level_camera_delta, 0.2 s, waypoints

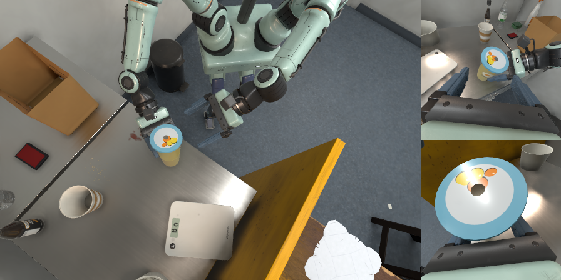R -81 658 159, 40 54 -74, -84 -11 -53, 74. L 12 542 189, -77 55 -32, -38 0 92, 94. Camera 750, 9 96 27, 100 -9 0

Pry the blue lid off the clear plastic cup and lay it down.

R504502500502508489498 L500500500500500500500
